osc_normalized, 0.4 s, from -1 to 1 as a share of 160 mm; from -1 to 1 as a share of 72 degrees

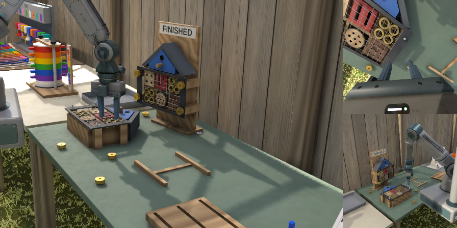R 464 101 128, 1 -1 -100, 75 -66 1, 45. Base. Camera 119 -1332 597, 36 88 -30, 93 -37 3

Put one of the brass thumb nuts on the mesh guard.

[-0.048, -0.385, -0.190, 0.002, 0.000, 0.208, 0.17, 0.000, 0.000, 0.000]
